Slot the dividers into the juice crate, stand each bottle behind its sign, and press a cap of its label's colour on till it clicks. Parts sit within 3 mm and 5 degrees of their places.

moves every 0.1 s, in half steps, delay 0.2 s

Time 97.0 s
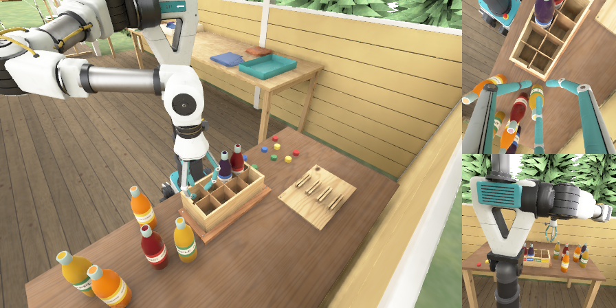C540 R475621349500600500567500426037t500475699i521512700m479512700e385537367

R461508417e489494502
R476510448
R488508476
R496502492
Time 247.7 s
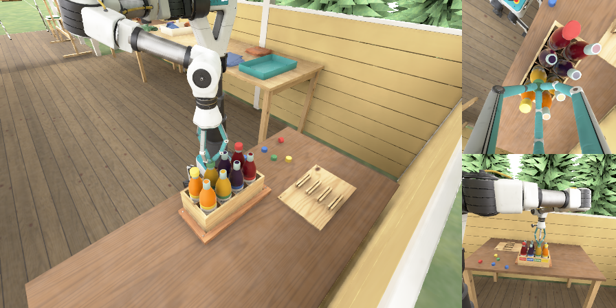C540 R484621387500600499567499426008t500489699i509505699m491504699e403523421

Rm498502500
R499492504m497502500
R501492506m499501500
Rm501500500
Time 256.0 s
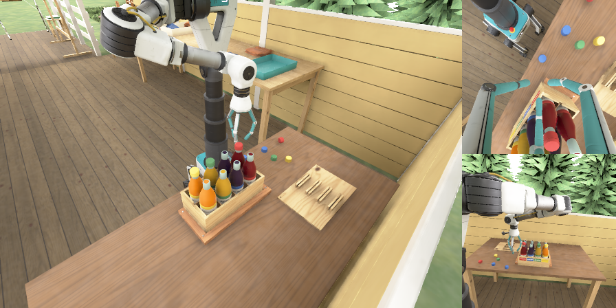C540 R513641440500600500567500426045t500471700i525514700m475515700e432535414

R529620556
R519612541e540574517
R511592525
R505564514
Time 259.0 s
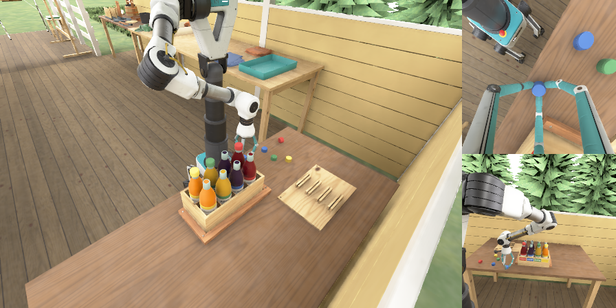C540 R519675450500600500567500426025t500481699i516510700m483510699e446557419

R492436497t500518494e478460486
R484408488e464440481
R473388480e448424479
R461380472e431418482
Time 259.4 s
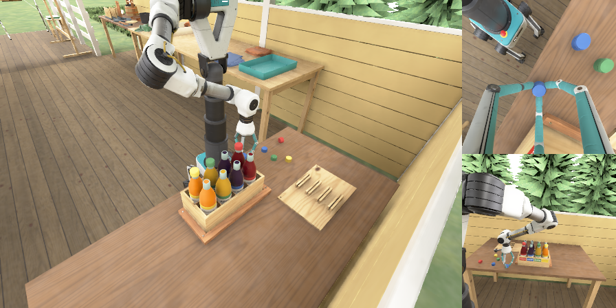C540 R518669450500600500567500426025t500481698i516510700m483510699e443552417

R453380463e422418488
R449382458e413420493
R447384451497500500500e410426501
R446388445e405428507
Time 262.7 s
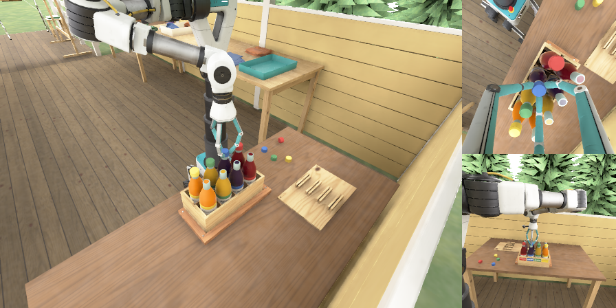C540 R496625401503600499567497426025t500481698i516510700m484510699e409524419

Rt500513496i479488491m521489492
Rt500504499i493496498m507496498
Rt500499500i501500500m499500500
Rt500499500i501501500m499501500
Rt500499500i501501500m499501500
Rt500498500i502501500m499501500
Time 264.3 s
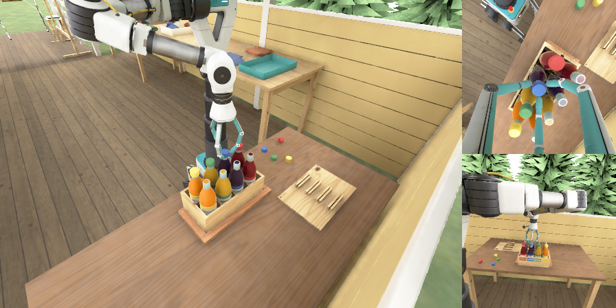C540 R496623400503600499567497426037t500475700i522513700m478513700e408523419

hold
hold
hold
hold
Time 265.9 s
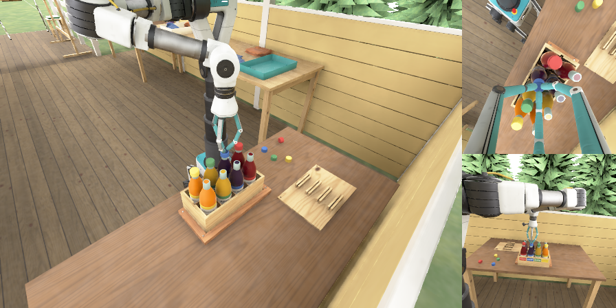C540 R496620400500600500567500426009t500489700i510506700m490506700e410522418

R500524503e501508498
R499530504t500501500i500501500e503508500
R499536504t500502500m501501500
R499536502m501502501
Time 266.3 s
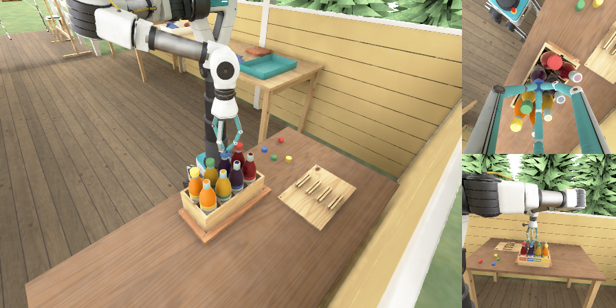C540 R496621400500600499567499426009t500488699i509505699m490505699e410522418

R499534502i500502501
R499522502i500502502
R499510502
R499500502
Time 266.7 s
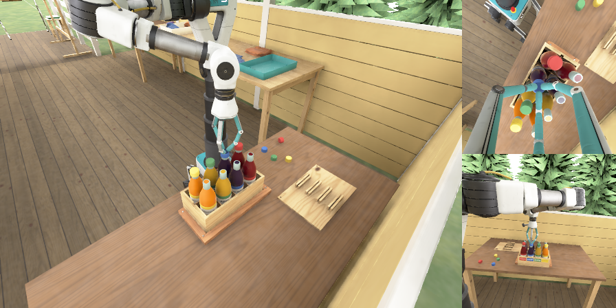C540 R497621400500600499567499426009t500489699i509505699m490505699e411522418

R499492502
R499492504
R499492504i500501501
hold
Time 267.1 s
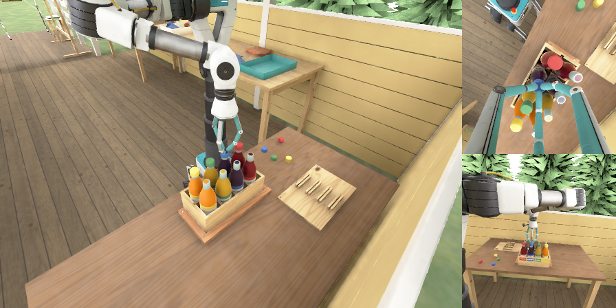C540 R496621400500600500567500426008t500490699i509506700m491506700e410522418

hold
hold
hold
hold
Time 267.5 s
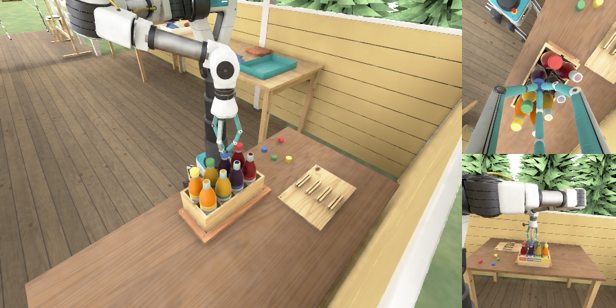C540 R496621400500600500567500426009t500490699i509507701m491507700e410521418

Rt500497500i501500499m498499499
Rt500492500i506502499m494502499
Rt500487500i511505499m489505500
Rt500487500i512507499m488507500
Rt500491500i508505500
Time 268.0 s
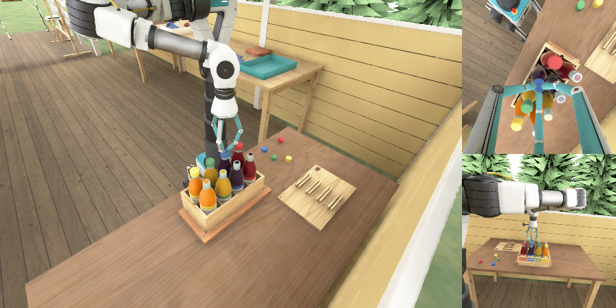C540 R496620400500600500567500426022t500482699i515509700m485509699e410521418

hold
hold
R500504503
R499512504
R499518504
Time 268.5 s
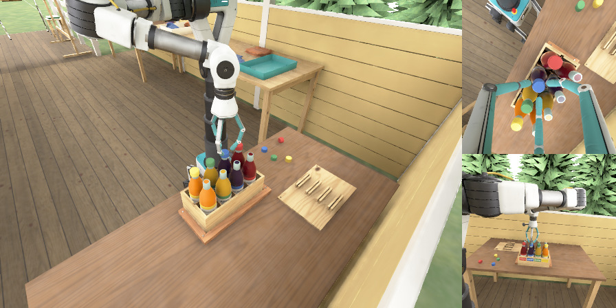C540 R496620400500600500567500426040t500473699i523513700m477513699e410522418

R499520504
R499516504
R500512503
R500506503
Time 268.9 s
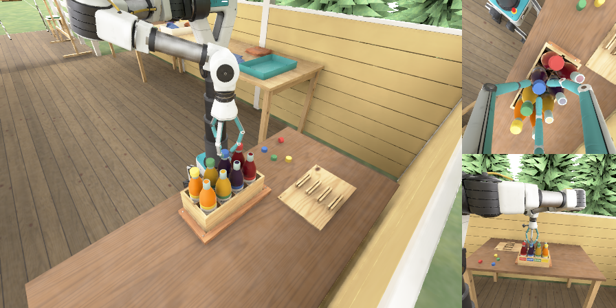C540 R496624401500600500567500426040t500473699i523513700m477513699e410523418

hold
hold
hold
Rt500503500i497498500m502499500
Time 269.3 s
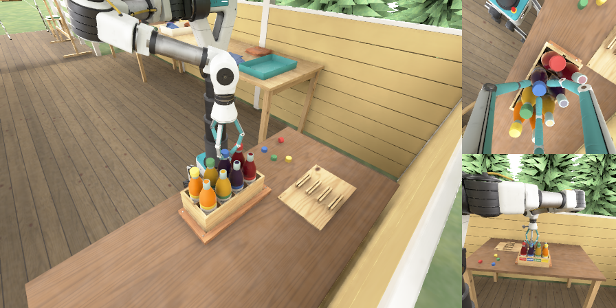C540 R496625401500600500567500426040t500473699i523513700m477513699e410523418

Rt500505500i495497500m504498500
Rt500505500
Rt500505500i495497500m504498500
Rt500505500i495497500m504498500
Rt500505500i500500499m504498500
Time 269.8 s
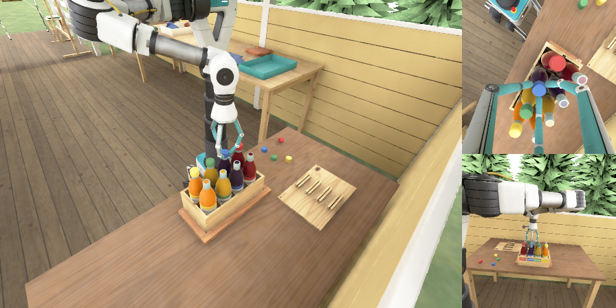C540 R496625401500600500567500426030t500479699i518511700m481511699e410524418

Rt500504499i494496498m504497499
Rt500512495i482490493m515491494
Rt500517493i475485490m522487491
R500494503498500499500
R502490501497500498500t500516495i477487491
R502488501
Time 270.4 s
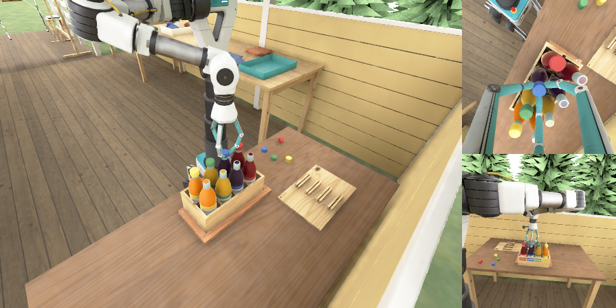C540 R496625401500600500567500426025t500482698i517510699m483510699e410524418

R503486500495500496500t500518494i474485489m524486490
Rt500521493i471483487m527484488
R502490501t500523491i468481485m530483486
Rt500523492
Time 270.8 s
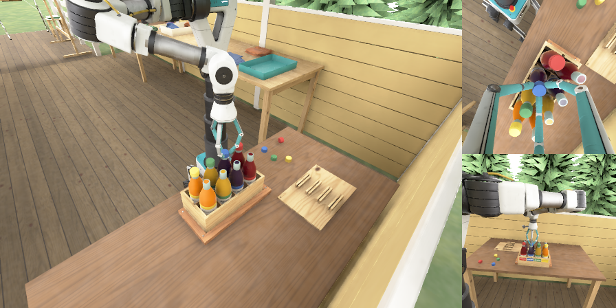C540 R496624400502600498567497426025t500482698i516510699m483510699e409523418

Ri469481486m531483486
hold
hold
hold
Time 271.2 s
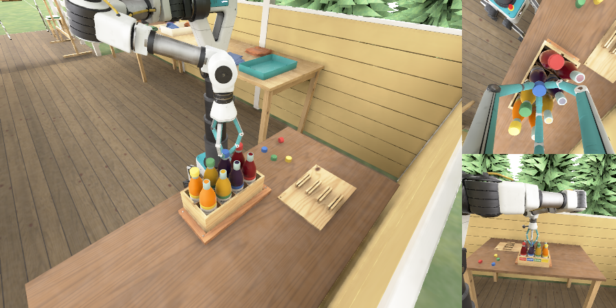C540 R496624400502600497567497426025t500482698i516510699m483510699e409523418

hold
hold
hold
hold
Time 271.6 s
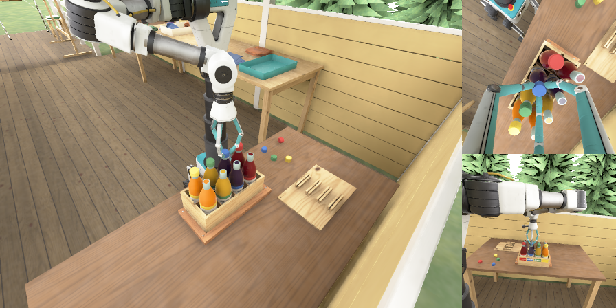C540 R496624400502600497567497426025t500482698i516510699m483510699e409524418

hold
R501494506
hold
R500496507
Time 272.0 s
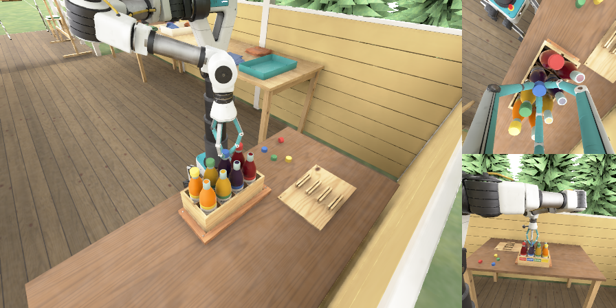C540 R496624400502600497567497426025t500482698i516510699m483510699e409524418

R501502506
R501506506
R500506503
hold
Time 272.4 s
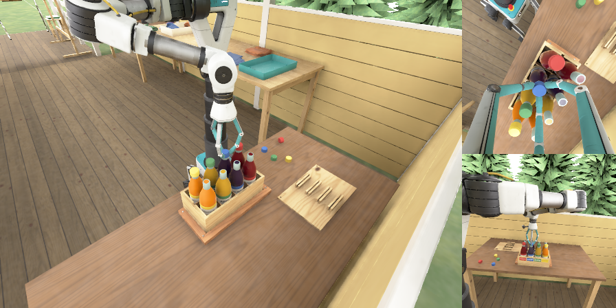C540 R496625400502600497567497426025t500482698i516510699m483510699e409524418

Rt500515496i477486491m523488491
Ri478486491
Rt500517494i475484489m526487489
Rt500520493i472483487m528485487
Rt500510497i485491495m515492495
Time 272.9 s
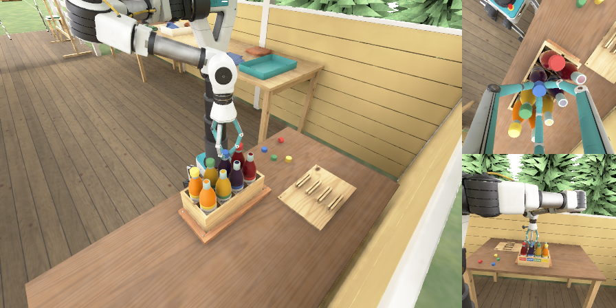C540 R496625400502600497567497426026t500481699i517510700m483510699e409524418

Rt500500501i500500501m500500501
Rt500499500i501501500m499501500
Rt500499500i501501500m499501500
Rt500498499i501501499m499501499
Rt500498500i502501500m498501500
Rt500492500i506504500m494503500
Ri506503500
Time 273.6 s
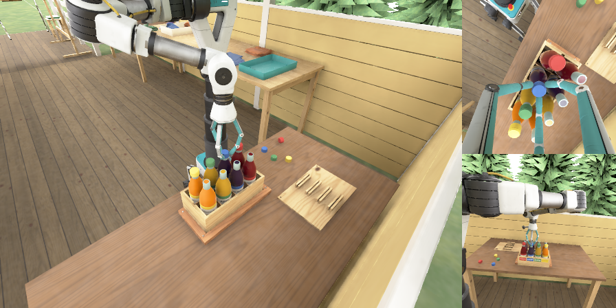C540 R496626400502600497567497426031t500479699i519511699m481511699e409524418

Rt500495501
hold
R501486506e496490502
R502466504
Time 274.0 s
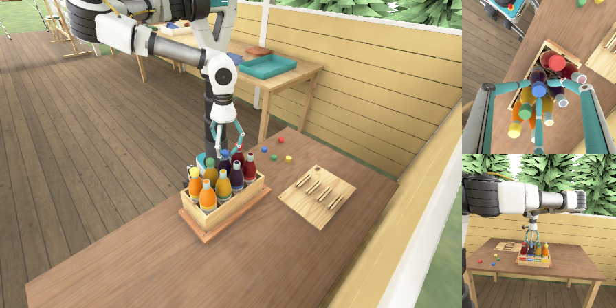C540 R496626400502600497567497426044t500471700i525514699m475514699e409524418

R506452509
R515452521
R530458544
R552466571502500501500
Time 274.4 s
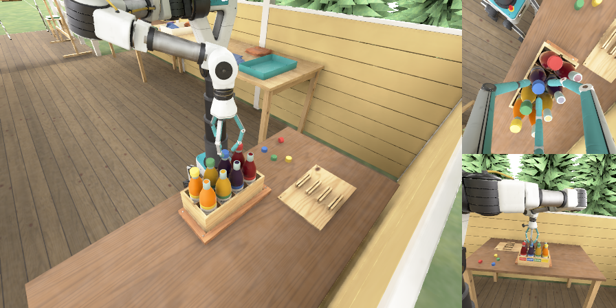C540 R497620401502600497567496426044t500471700i525514699m475514699e409521418

R569476595e556486484
R583490610e576492481
R585512614502500501500e589500481
R583536613
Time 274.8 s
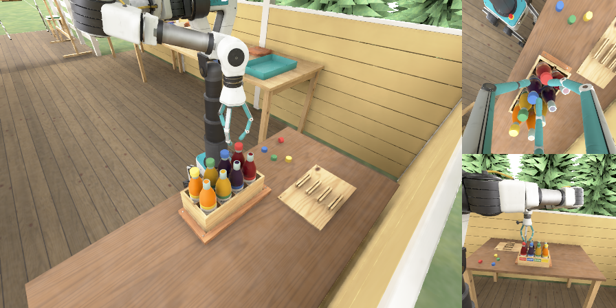C540 R507616414502600498567497426044t500471700i525514699m475514699e417519416

R580556608
R573574603502500501500
R569586598
R567592594e598562502
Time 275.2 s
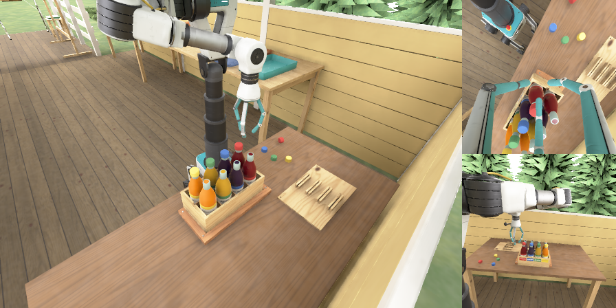C540 R520624432501600498567498426044t500471700i525514699m475514699e435524413

R567596591503500500500e597566509
R565598590e595568515
R562602588
R562604588
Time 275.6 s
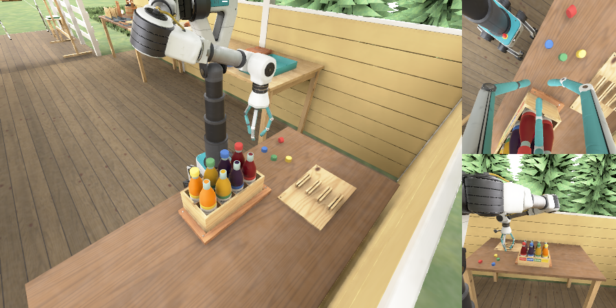C540 R531640447500600499567500426044t500471700i525514699m475514699e453534415

R560604584
R558604580
R551594569e568574542
R540578554e553558536
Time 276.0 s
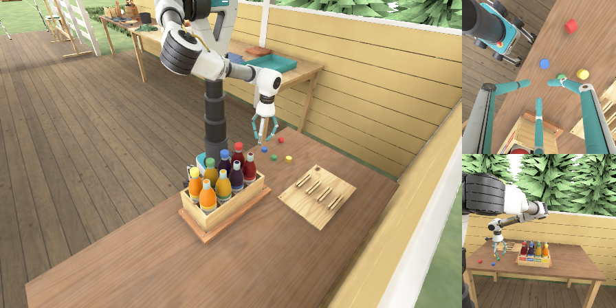C540 R541657460500600500567500426044t500471700i525514699m475514699e468548420

R526554536
R510530520
R503512510
R500502503500500500500
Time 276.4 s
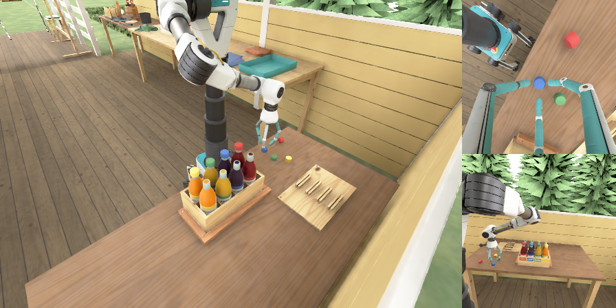C540 R546668467500600500567500426044t500471700i525514699m475514699e475556425

hold
hold
R502512501
R502524501
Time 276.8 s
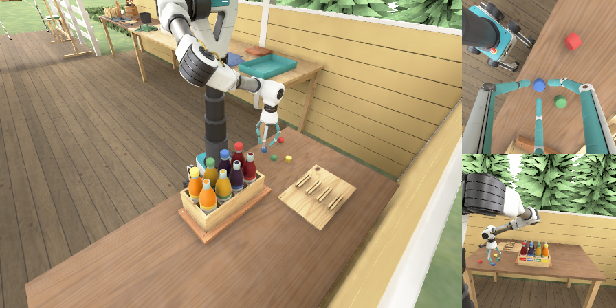C540 R546669467500600500567500426044t500471700i525514699m475514699e475556426

R499534502
R499532502
R500522503
hold
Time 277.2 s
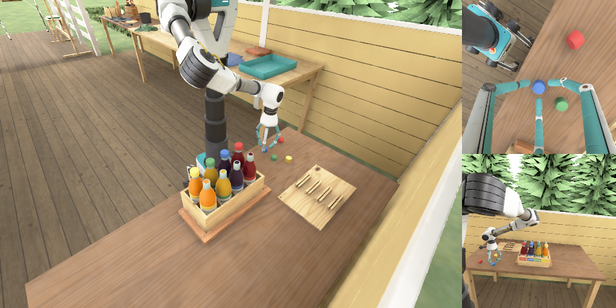C540 R546673467500600500567500426044t500471700i525514699m475514699e476559427

hold
R500500503
hold
hold
Rt500506500i496498500m504498500
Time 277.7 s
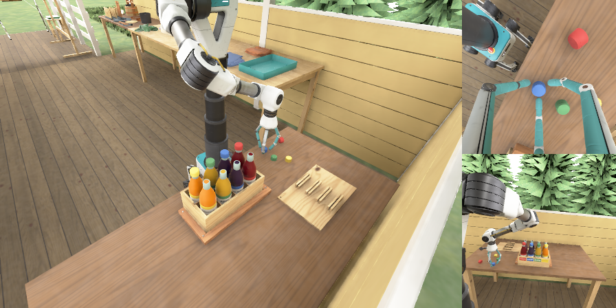C540 R547675467500600500567500426044t500471700i525514699m475514699e476560427

hold
Rt500506500i496498500m504498500
Rt500506500i496498500m504498500
Rt500506500i496497500m504498500
Rt500506500i496497500m504498500
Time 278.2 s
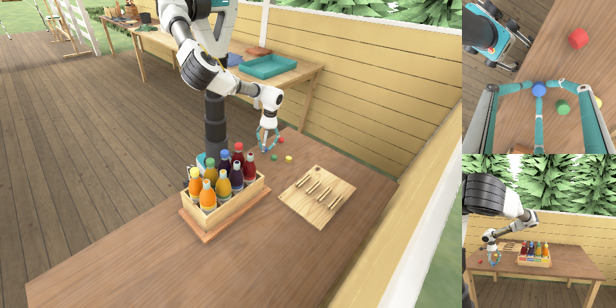C540 R547675467500600500567500426032t500479700i520512699m480512699e476560427

Rt500504499i496498499m504498499
Rt500511496i486492495m513492495
Rt500518493i477486491m523486491
Rt500520492i474484489m526484489
